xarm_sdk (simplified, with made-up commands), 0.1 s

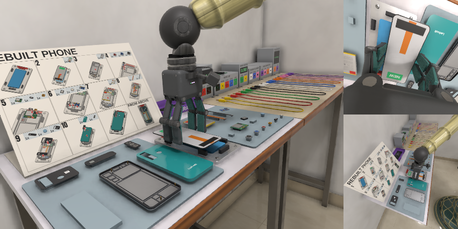R 720 -83 933, 0 1 -100, 3 100 1, 74. Camera 370 319 1140, 67 -69 -29, -73 -68 -7
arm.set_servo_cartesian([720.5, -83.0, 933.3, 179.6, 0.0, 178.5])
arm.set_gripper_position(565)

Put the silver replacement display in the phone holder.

arm.set_servo_cartesian([723.0, -114.5, 926.8, 180.0, 0.0, 178.5])
arm.set_gripper_position(528)
